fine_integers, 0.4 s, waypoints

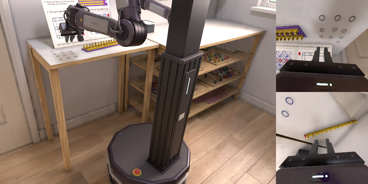R 540 -286 870, 41 -5 -91, 77 55 31, 25. L 442 234 875, 66 -13 -74, 20 98 0, 14. Base. Camera -565 760 1216, 58 -63 -51, -71 -70 7
54045,-28557,86975,13106,24062,2090,2548,44172,23352,87494,2433,23947,-937,1386,0,0,0

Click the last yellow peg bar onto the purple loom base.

54965,-28301,86960,20303,20721,1821,2548,44214,23359,87471,2432,23950,-941,1386,9,0,-1
